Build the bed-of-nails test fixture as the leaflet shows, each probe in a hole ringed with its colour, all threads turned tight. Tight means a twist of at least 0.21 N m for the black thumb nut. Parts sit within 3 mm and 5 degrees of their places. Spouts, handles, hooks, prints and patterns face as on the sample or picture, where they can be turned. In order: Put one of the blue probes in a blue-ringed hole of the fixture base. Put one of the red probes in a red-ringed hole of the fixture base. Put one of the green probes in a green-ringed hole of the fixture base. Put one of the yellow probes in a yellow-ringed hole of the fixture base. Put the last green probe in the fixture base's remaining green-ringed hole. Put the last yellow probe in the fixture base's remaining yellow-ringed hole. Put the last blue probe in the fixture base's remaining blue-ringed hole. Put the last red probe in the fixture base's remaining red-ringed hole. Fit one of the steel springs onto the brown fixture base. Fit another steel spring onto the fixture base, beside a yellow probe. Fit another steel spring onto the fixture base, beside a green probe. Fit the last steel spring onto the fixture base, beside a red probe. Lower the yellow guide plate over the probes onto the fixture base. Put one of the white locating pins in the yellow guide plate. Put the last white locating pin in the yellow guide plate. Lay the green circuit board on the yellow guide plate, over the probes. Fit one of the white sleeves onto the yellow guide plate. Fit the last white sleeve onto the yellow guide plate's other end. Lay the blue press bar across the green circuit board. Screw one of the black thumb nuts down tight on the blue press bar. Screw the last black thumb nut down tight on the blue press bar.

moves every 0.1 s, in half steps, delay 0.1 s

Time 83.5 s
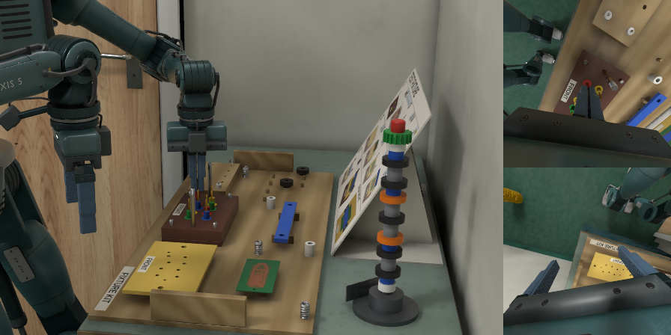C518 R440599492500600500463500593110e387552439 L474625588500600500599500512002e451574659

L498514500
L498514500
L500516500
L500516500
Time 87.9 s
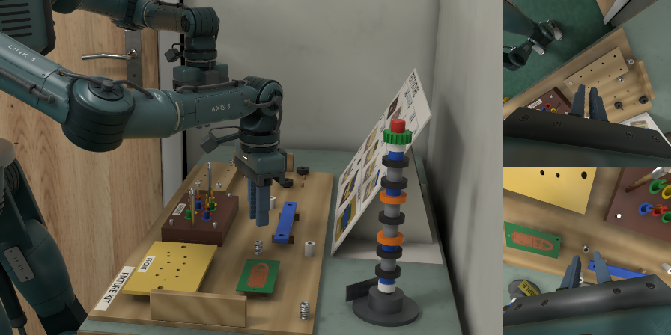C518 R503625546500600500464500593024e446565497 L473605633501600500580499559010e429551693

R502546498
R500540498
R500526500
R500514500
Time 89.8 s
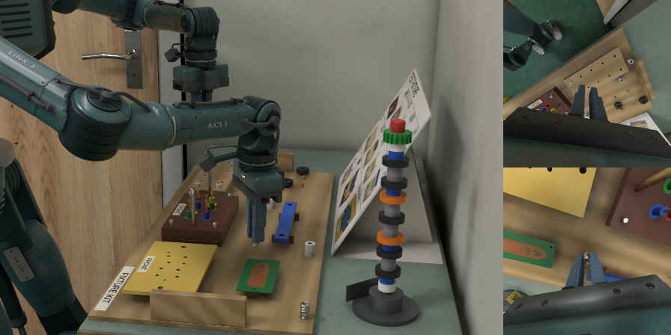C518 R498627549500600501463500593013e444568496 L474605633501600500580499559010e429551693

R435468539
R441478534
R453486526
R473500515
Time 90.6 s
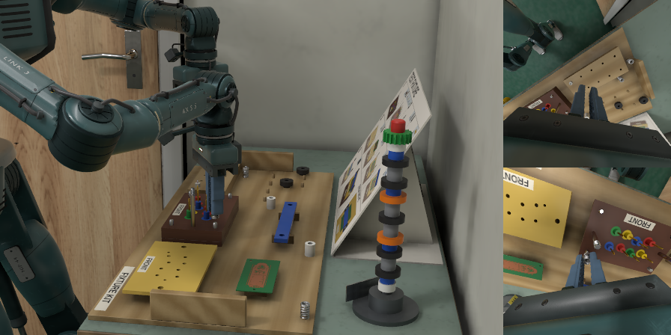C518 R484623557501600500463501593013e442571495 L474605633501600500580499559010e429551693

hold
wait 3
R500502500
R500506500
R500508500
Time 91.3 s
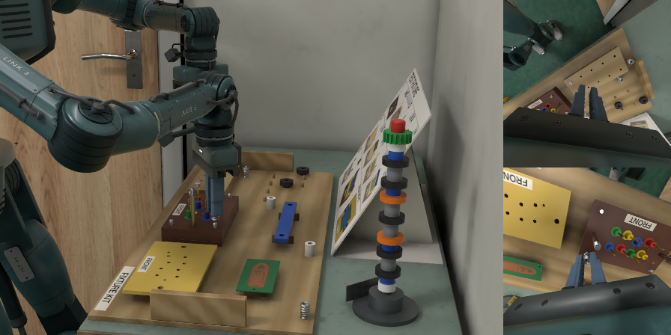C518 R484624557501600500463501593013e442571495 L474605633501600500580499559010e429551693

R500510500
R500510500
R500510500
R500510500
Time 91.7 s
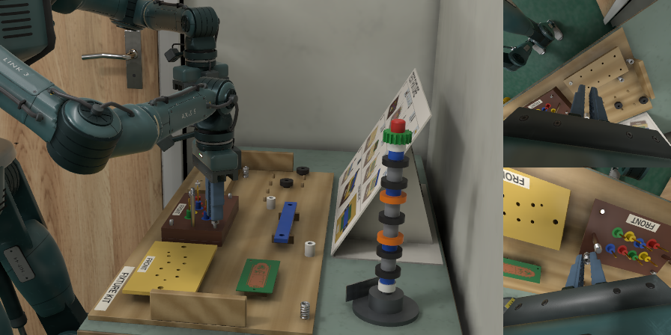C518 R484626557501600500463501593013e442572495 L474605633501600500580499559010e429551693

R500510500
R500508500
hold
R500502500
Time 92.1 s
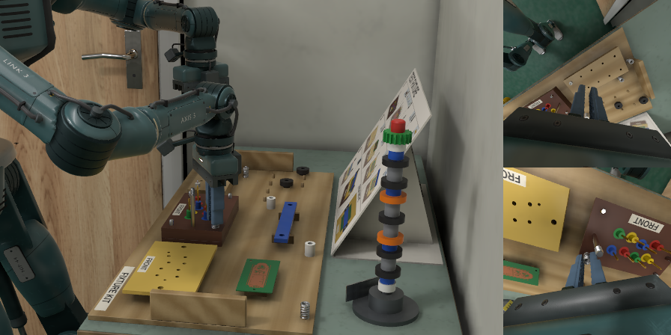C518 R484628557501600500463501593013e441572495 L473605633501600500580499559010e429551693

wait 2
R500502500500502500510 L506496504500492500514
R500500500500502500506 L514494509498482500500
R500484500 L531512521498470500500
R498462498e508482488 L545536532500456500500
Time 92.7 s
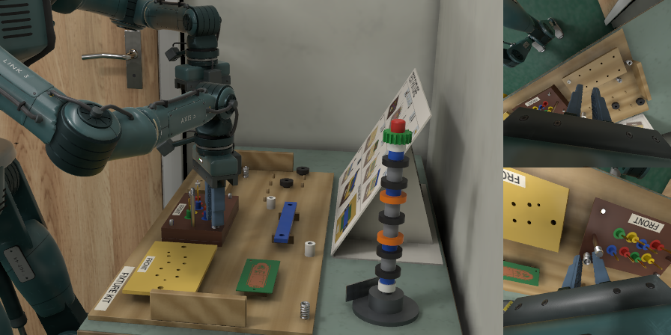C518 R484628557501600500464501593019e442572495 L476605635501600500574500567024e429551694

R491438486 L556552542500446500500
R479422471 L562556544500440500500
R464432449 L562558546500440500500
R449450432 L558558542500444500500
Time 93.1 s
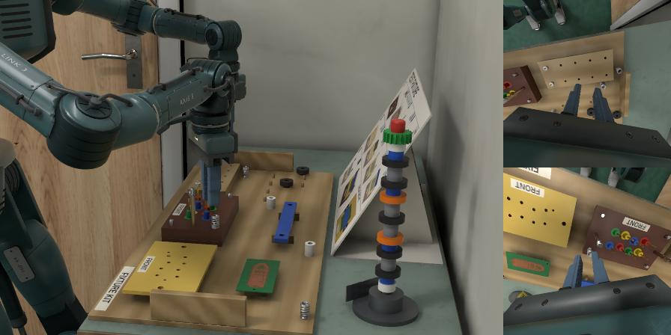C518 R481613553501600500464501593019e442567486 L488616644500600500540500591024e431556691

R441466424 L543556530502458498500
R439476420 L527552517502478498500
R439478418 L512542510500490498500
R441480420e445480420 L504526502
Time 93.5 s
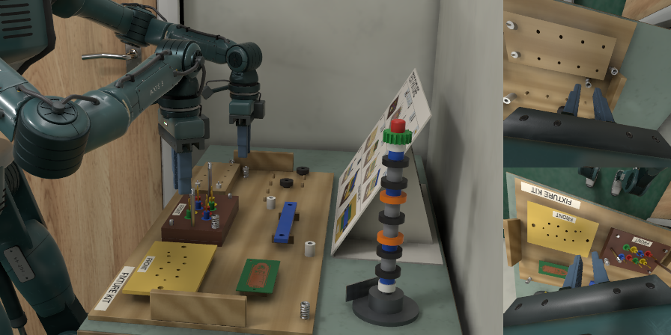C518 R468606536501600500464501593019e431565468 L497628650500600500515500599024e433561687

R443482428 L502514500
R452486440
R470500461500498502500
R485512481
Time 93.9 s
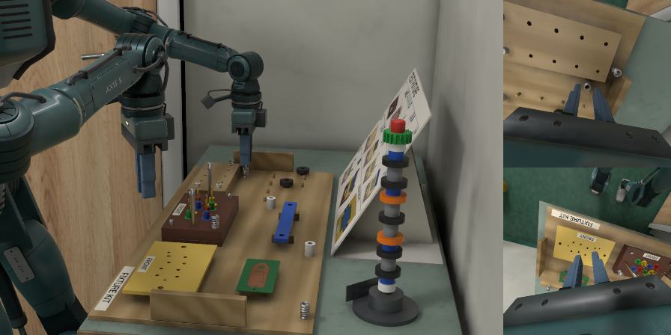C518 R457602521501600500464501593019e420562456 L497631650501600500514500599024e433562687

hold
R500504500
hold
hold
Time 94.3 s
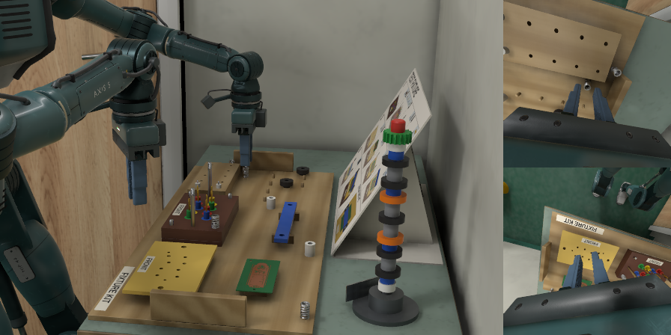C518 R456604520501600500463500593019e419562455 L497631650501600500514500599024e433562687

L498512500
L498524502500500502500
L498526500
L500520500
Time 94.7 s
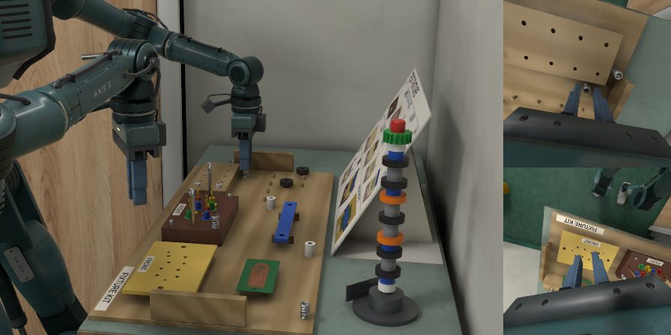C518 R456604520500600500463500593019e419562455 L497635650500600500514500599024e433563686

hold
L500504500
L500500500500500500486
hold
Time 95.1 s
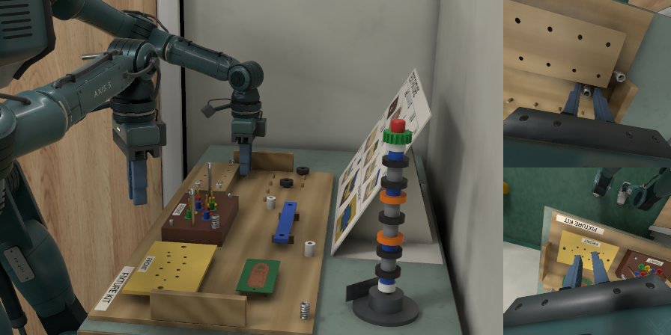C518 R456604520501600500463500593019e420562455 L497636650500600500514500599022e433564686

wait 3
L500500500500500500496
hold
hold
L500486498
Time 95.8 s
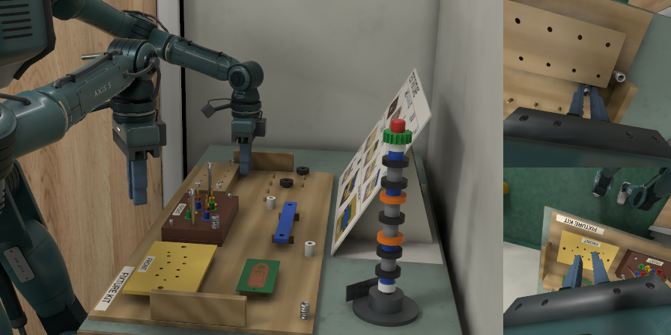C518 R456604520501600500463500593019e420562455 L497636650500600500514500599013e433564686

L500468494
L497448480
L494436460
L492450438e522496487
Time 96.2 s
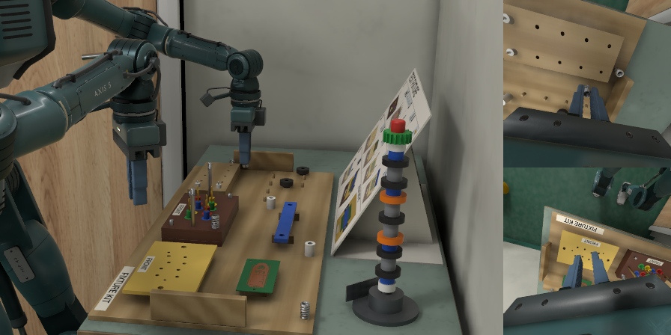C518 R456604520500600500463500593019e420562455 L496626646500600500514500599013e434561687

L489470418e529508475
L488488410e533520465
L486496406
L486500406
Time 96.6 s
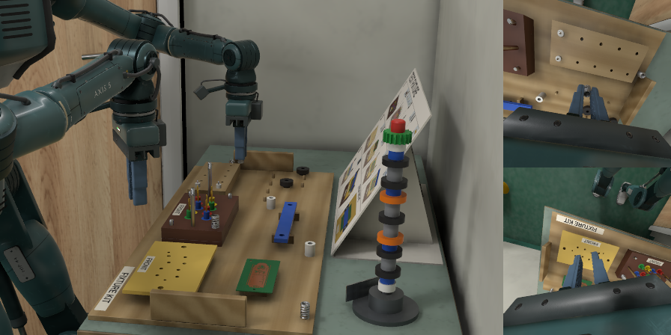C518 R456604520500600500463500593019e420562455 L493622626500600500514500599013e440565679

L488500408
L488500406
L486500408
L487502420
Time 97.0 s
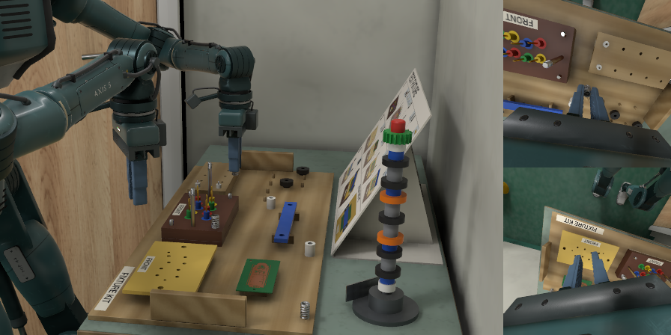C518 R456604520500600500463500593019e420562455 L490622606500600500514500599013e447571667

L491504434
L494510458
L497516480
L500514494
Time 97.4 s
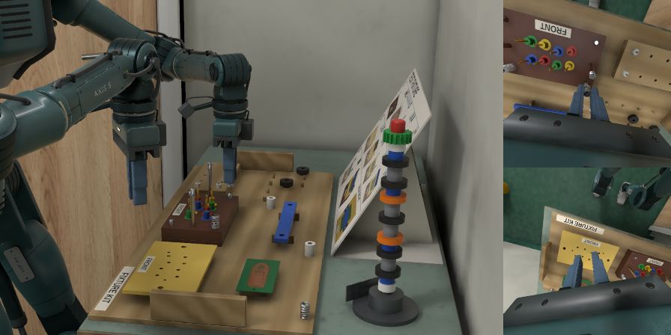C518 R456604520501600500463500593019e420562455 L489624595500600500514500599013e450574659

L500506500
hold
hold
L500500500
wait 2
L500502500
L500506500
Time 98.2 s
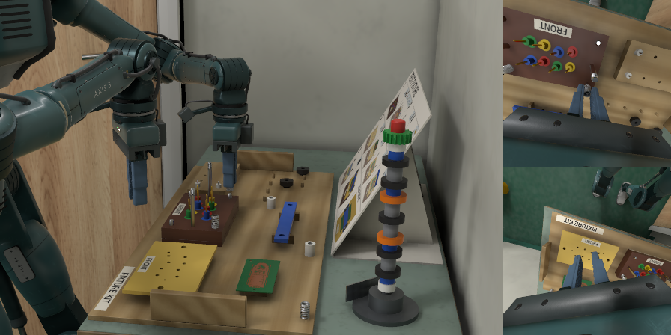C518 R456604520500600500463500593019e420562455 L489625596500600500514500599013e450575659

L498510500
L498510498
L500510500
L500510500
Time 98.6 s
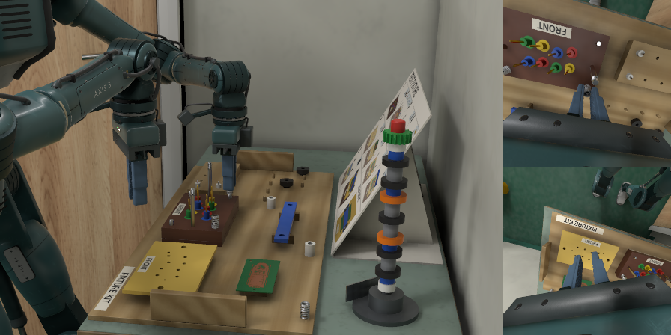C518 R456604520500600500463500593019e419562455 L489626595500600500514500599013e449575659

L500510500
L500510500
L500508500
hold
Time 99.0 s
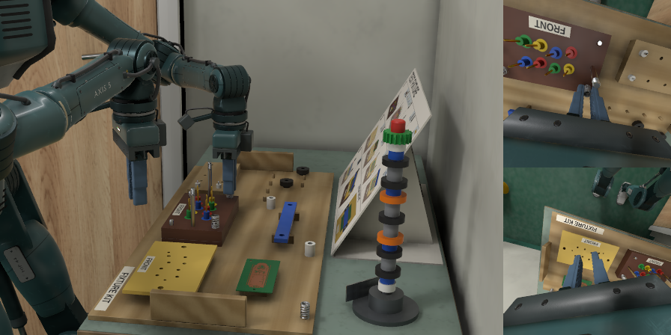C518 R456604520500600500463500593019e420562455 L489629595500600500514500599013e449576659

hold
R508492496500504498505 L500502500500500500510
R522486489502508496500 L500498500500500500506
R547494478502512496500 L500486500
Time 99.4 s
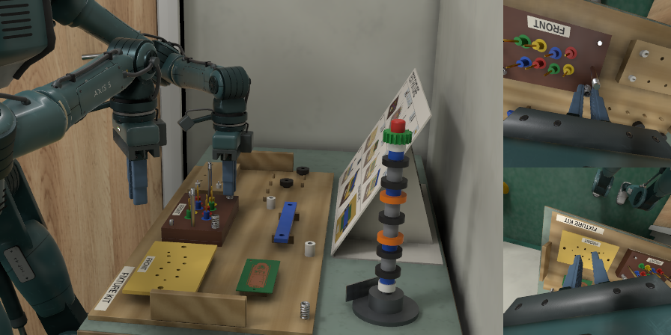C518 R457603520502600500465500594024e419561455 L489629595500600500514500599021e449576659

R571508467502518494500 L500468502
R585514461502520492500 L494444512
R588516458502520492500 L489428528e503468532
R590514458502522490500 L480434551
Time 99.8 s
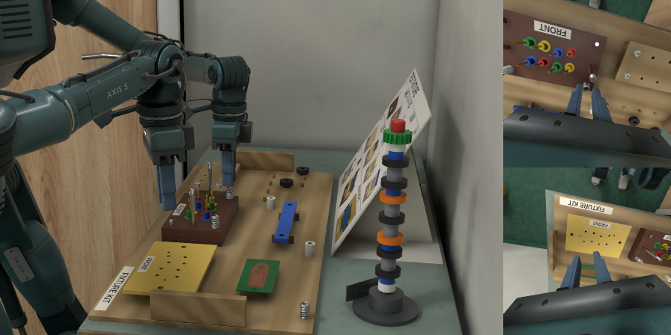C518 R473604512506600501478500597024e421560455 L488620597500600500514500599019e450572663

R592514458502522490500 L473450569
R592514458500522490500 L467466579
R591516460500522490500 L465472581
R590516458500522490500 L465474583
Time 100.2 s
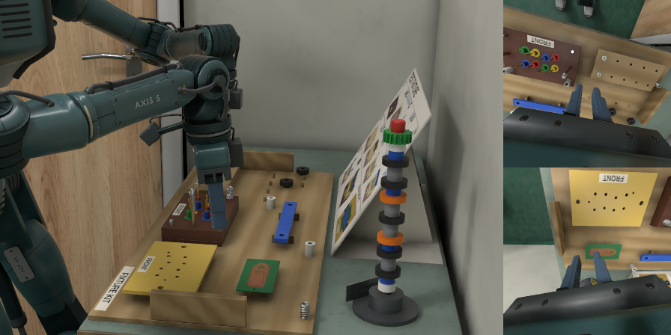C518 R493608503513599501494500600024e426561460 L482609613500600500514500599019e442565678

R590518458500522490500 L465476581
R585528463500522490500 L471478571
R573540469500520490500 L476484557
R553546476500512494500e523504529 L485500537
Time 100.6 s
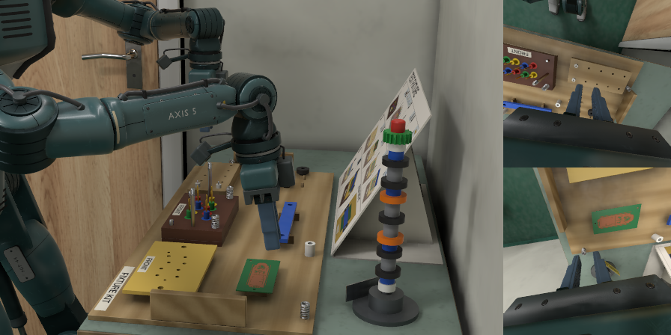C518 R514614493520598498513500599024e432562467 L474604631500600500514500599019e430555691

R535550485498504496500 L493510518
R524552491 L498510506
R514554495
R506544496
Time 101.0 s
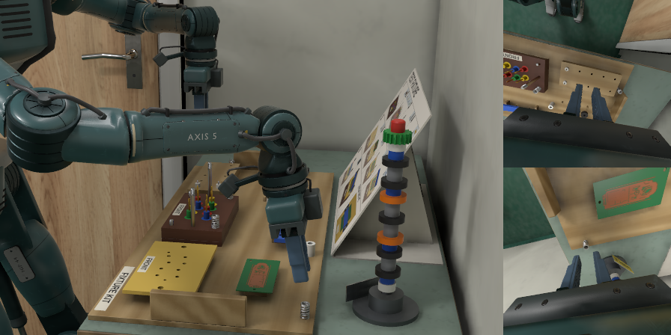C518 R519625491521598497515500599024e436564473 L473605633500600500514500599019e428554693

R502532498
R500514500
R500504502
hold
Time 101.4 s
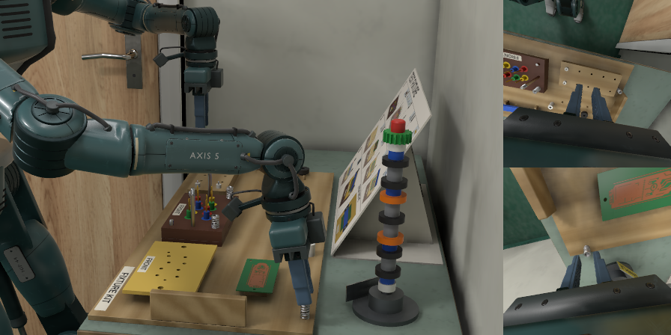C518 R520630490521598497515500599024e436566474 L473605633500600500514500599019e428554693

hold
hold
R500512500
R500522500500502500500
R498524500
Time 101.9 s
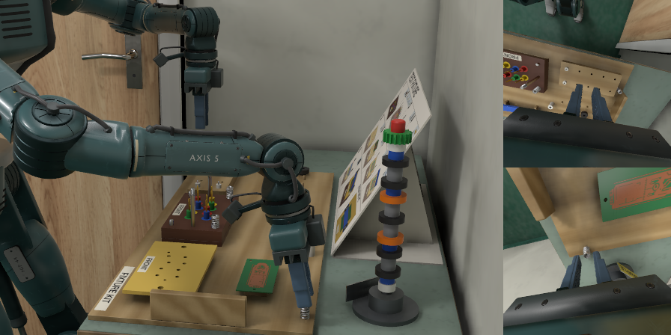C518 R520632490521598497515500599024e436566475 L473605633500600500514500599019e428554693

R498520500
R500512500
hold
hold
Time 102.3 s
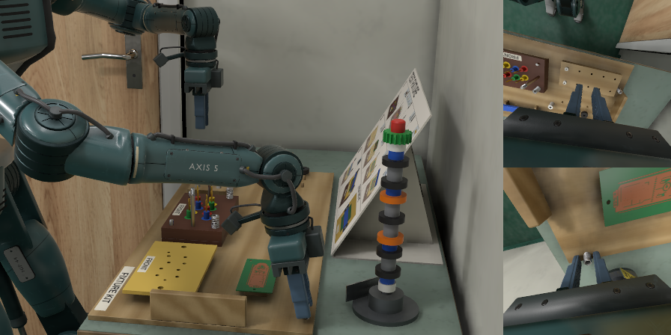C518 R520635490521598496515500599024e436568476 L473605633500600500514500599019e428554693

R500500500500500500486
hold
hold
hold
hold
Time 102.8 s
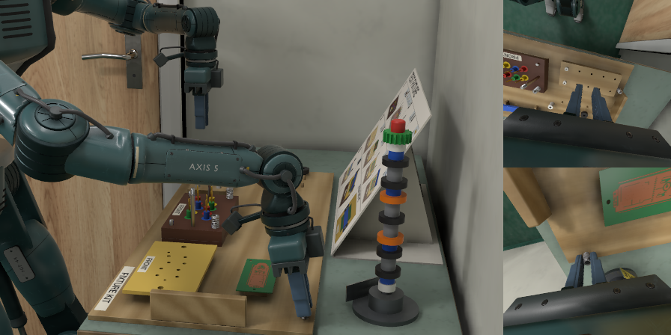C518 R520635490521598496515500599013e436568476 L473605633500600500514500599019e428554693

hold
R500484502500500500495
R496464506
R485442517
R469434531
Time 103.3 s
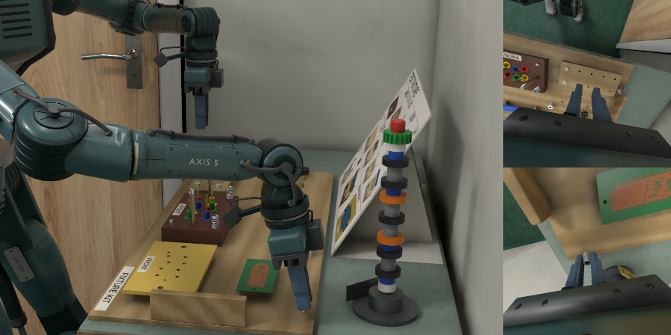C518 R519630492521598496515500599013e434566473 L473605633500600500514500599019e428554693

R454452552e483492471
R443474568
R437490575
R435500573
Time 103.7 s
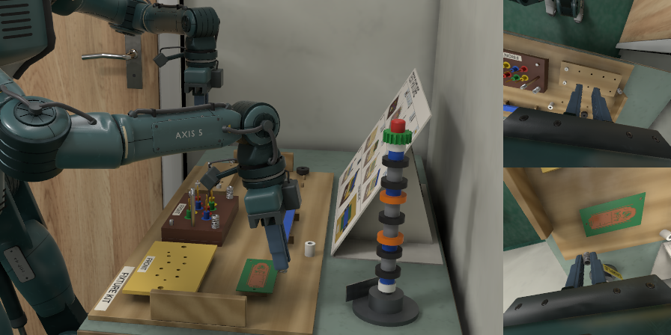C518 R508620504522598496515500599013e431566468 L473605633500600500514500599019e428554693

R435502575
R437500575
R435500575
R435502575e499516514
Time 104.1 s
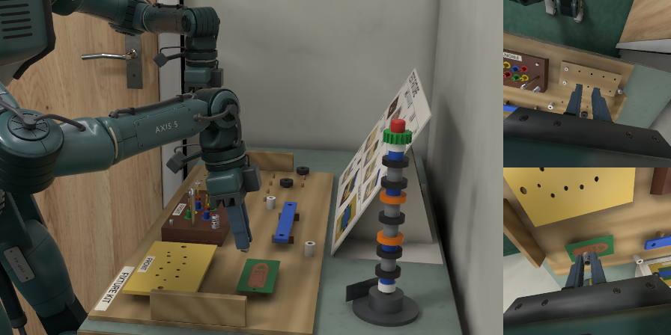C518 R494620520522598496515501599013e428571470 L473605633500600500514500599019e428554693

R437502575
R437500573
R435500575502500500500
R437500575
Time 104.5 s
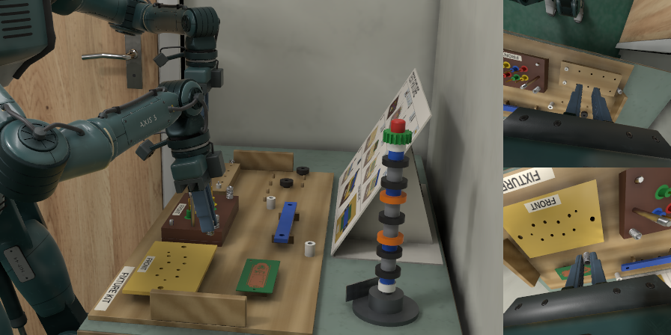C518 R479621537522598496515500599013e429575475 L473605633500600500514500599019e428554693

R441500574
R445502576
R461500572
R476502559e516508547
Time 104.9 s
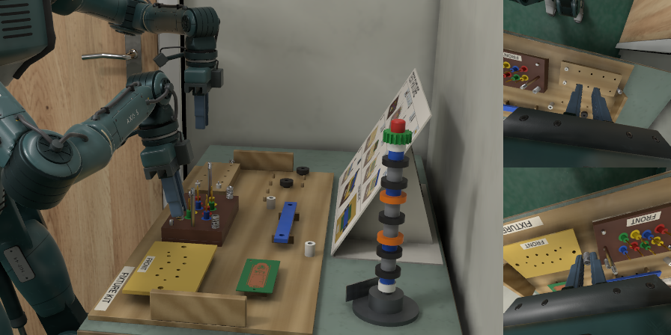C518 R467621554522598497515500599013e431581487 L473605633500600500514500599019e428554693

R489510534
R497516514
R498514504
R500508500
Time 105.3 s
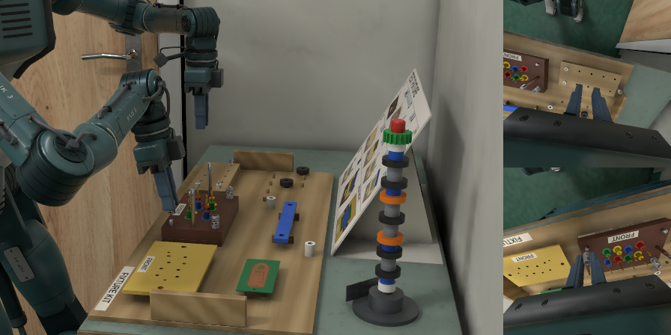C518 R465623560522598497515500599013e432582491 L473605633500600500514500599019e428554693

hold
hold
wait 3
R500502500
R500506502
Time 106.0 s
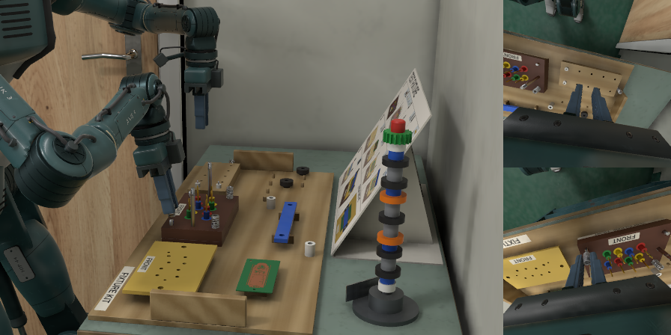C518 R465624560522598497515500599013e432582491 L473605633500600500514500599019e428554693

R500510502
R500510502
R500510500
R500510500
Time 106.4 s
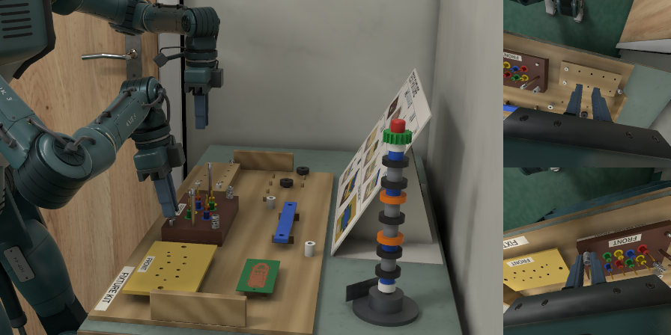C518 R465626560522598497515500599013e431583491 L473605633500600500514500599019e428554693

R500512500
R500510500
R500508500
hold
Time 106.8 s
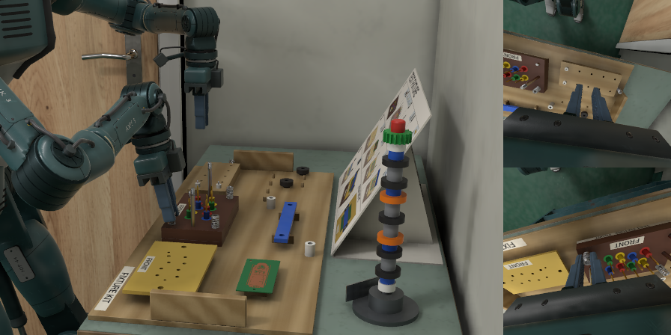C518 R465628560522598497515500599013e431583491 L473605633500600500514500599019e428554693

hold
R500502500500500500510 L502494502500510500505
R500500500500500500506 L504490506500520500500
R500486500 L509500516500532500500
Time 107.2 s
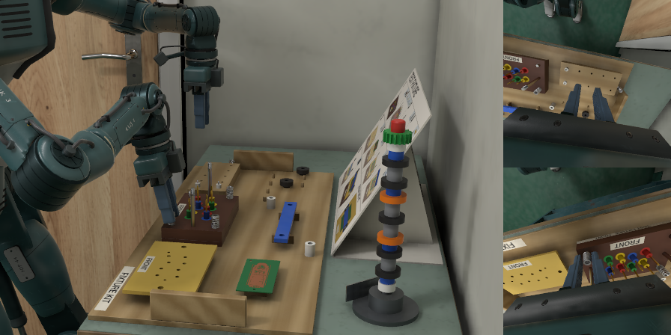C518 R465628560522598497515500599022e431583491 L474604634500600500522500598024e428553693

R500466498 L515512527500546500500
R497442486500500502500 L519522535500556500500
R495428470e517472475 L522528539500562500500
R490436448500500506500e520450447 L522528539500564500500
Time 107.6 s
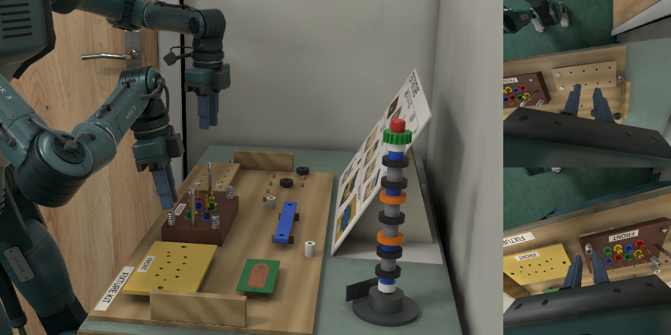C518 R464617557521598497515500599019e433580488 L478608641500600500558500581024e426551695

R485448429500500512500e513434421 L522530541500566498500
R483462415501500516500e491444416 L522528541502566498500
R480472411503500516500e469462417 L522528539502568500500
R480474411503500514500 L521528537500566500500
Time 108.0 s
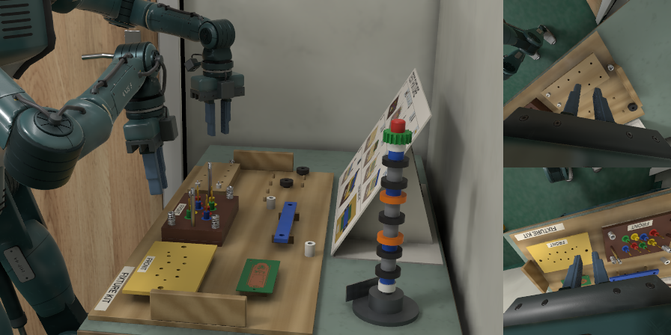C518 R460608540511599498515500599019e431568470 L483615650500600500591500542024e424550696

R481476413501500514500 L522528539500566500500
R483480423501500514500 L519530537500564498500
R486486439500500512500 L517534531500558498500
R492498460 L513540526502542500500
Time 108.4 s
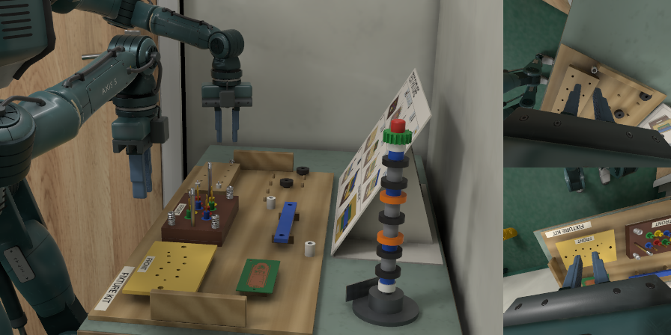C518 R456603523502600500515500599019e422562457 L487622658500600500600500496024e424550696

R497510480 L509544518502522500500
R500510494 L506538510500510500500
R500504500 L502526504
L500514500
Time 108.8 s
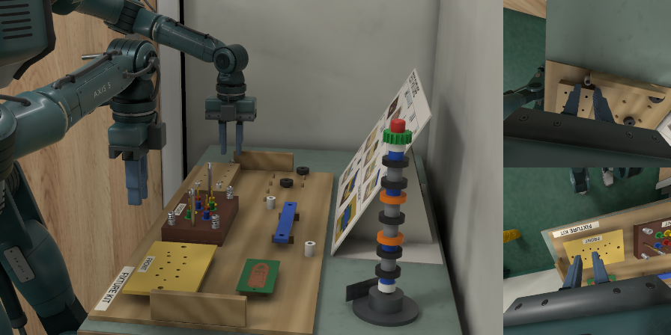C518 R456604520501600500515500599019e419562455 L488630660500600500599500485024e425554695

hold
hold
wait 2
L500502504
L500506506500498500500
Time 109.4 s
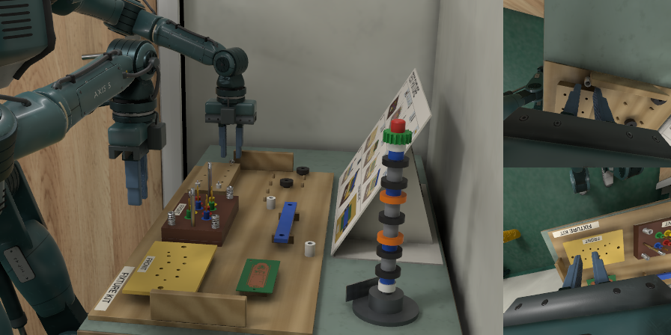C518 R456604520501600499515500599019e420562456 L488630661500600500599500485024e425554695

L500510506
L500514504
L500516502
L500516500
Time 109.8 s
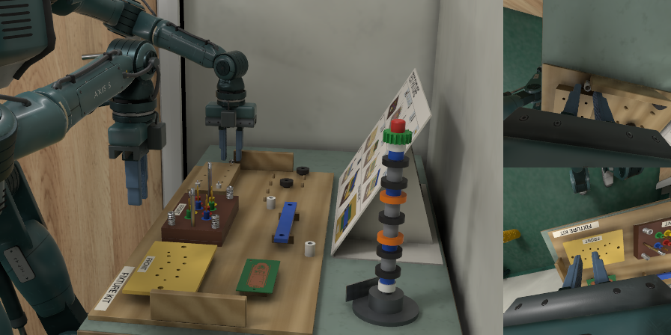C518 R456604520501600499515500599019e420562456 L488633662500600500599500486024e425555694

L502514500
L502512500
L500508500
hold
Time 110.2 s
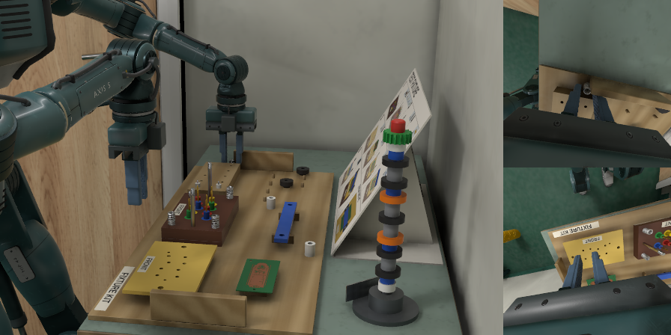C518 R456604520501600499515500599019e420562456 L488635662501600500599499486023e425556694

hold
L500508500500500500486
hold
L498508500
R500500500
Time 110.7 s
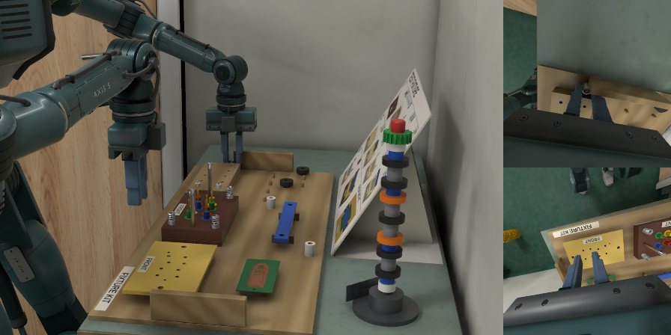C518 R456604520501600499515500599019e420562456 L489635662502600500599498486013e425556694

hold
hold
L494508500500500504496
hold
hold
